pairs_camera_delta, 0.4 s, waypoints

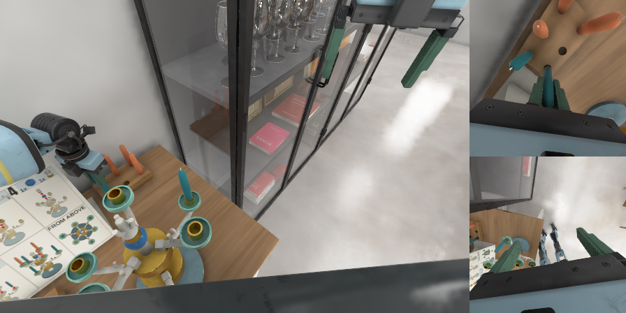R 209 -131 333, 1 66 75, 97 19 -17, 110. L -425 73 658, -1 66 75, 97 19 -15, 18. Base. Camera 667, 0 -66 -75

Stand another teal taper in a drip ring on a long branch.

R: position x=+0 y=+0 z=+0 | L: position x=+61 y=-24 z=-49 rotation rx=-0.1 ry=+0.1 rz=+0.0 grip=-5
